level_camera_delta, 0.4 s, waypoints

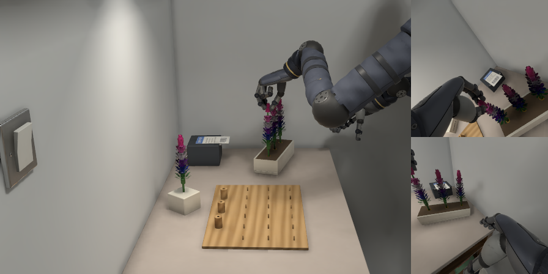R 441 548 1707, -45 86 -22, -49 -3 87, 96, tips 15 -12 123, 21 106 124, 4 106 125, -13 107 122, -28 104 102. L 181 429 1648, -16 98 8, 89 18 -43, 6, tips 15 -37 124, 23 -58 125, 6 -58 125, -10 -43 56, -22 -42 51. Camera 652, -1 30 95, 100 5 0

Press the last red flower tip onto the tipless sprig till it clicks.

R500500500500500500500t500500500i500500500 L499507500500500500494t502482493i499510497m500509496r500500500l501501500
